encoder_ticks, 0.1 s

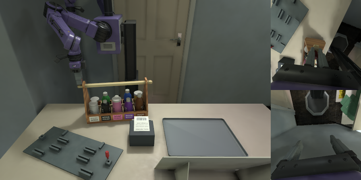R joints 156 25 60 115 -7 -91 86, 345 -48 421, 0 0 -100, -13 99 0, 94. L joints 117 3 -85 133 96 -79 79, 145 545 238, 0 0 -100, 14 -99 0, 13. Torso joints 823. Base. Camera -180 1357 640, 2 -87 -49, -100 -2 -1
3822,2331,2732,3353,1968,1009,3021,94,3383,2079,1083,3558,3139,1146,2951,13,823,0,0,2048

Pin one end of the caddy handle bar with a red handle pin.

3822,2331,2731,3353,1968,1009,3021,94,3383,2080,1084,3558,3139,1146,2951,32,823,0,0,2048
